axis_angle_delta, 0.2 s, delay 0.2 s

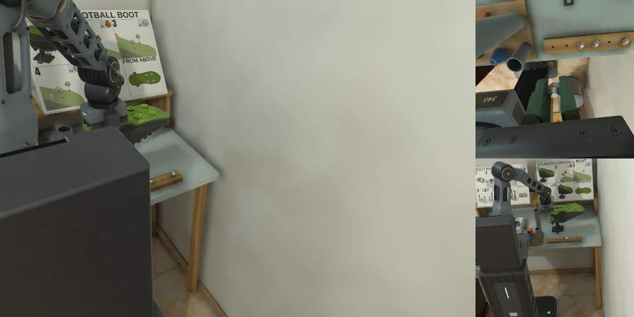R 279 -242 214, 0 -1 -100, 7 -100 1, 16. Base. Camera -442 12 689, 57 -60 -57, -65 -75 14

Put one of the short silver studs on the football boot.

position: 3.8 -4.7 3.9; rotation: 0.00 0.01 1.00 41.4; gripper: 0.9
base: 0.0 0.0 0.0
